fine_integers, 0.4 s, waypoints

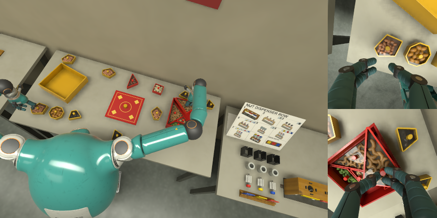R 417 -623 112, 0 -1 -100, 70 -71 0, 3, tips 0 -11 146, 12 12 147, -12 6 144. L 348 347 106, 1 0 -100, 0 -100 0, 26, tips 0 22 146, 12 -21 146, -12 -20 146. Base. Camera -149 -285 1208, 42 -14 -89, -2 -99 14
41654,-62328,11229,29033,11889,-96,279,0,-1083,14576,1151,1237,14701,-1152,575,14422,34778,34739,10552,-31395,-3,-141,2563,0,2203,14550,1152,-2091,14625,-1151,-2048,14636,0,0,0

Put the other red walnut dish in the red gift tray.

41456,-62292,10185,29206,11230,-243,0,0,-531,14377,1152,249,14302,-1152,671,14522,34783,34756,10529,-31395,-4,-144,2587,0,2254,14523,1152,-2103,14619,-1151,-2083,14646,-12,-1,0
